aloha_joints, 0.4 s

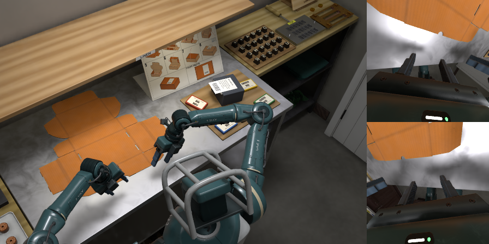R joints 126 49 -107 116 -54 68 -118, 382 -104 78, 1 42 -91, -1 -91 -42, 60. L joints 134 44 -116 115 -47 62 -123, 384 91 82, 0 -42 -91, -1 -91 42, 60. Torso joints 243. Base. Camera -332 475 1377, 48 -45 -75, -63 -77 7
[2.331, 0.773, -2.031, 2.001, -0.827, 1.089, -2.140, 0.54, 2.195, 0.856, -1.871, 2.026, -0.937, 1.180, -2.066, 0.54, 0.243, 0.000, 0.000, 0.000]

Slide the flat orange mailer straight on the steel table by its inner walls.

[2.355, 0.793, -2.098, 1.824, -0.889, 1.330, -2.297, 0.54, 2.224, 0.876, -1.926, 1.842, -0.986, 1.423, -2.237, 0.54, 0.243, 0.000, 0.000, 0.000]
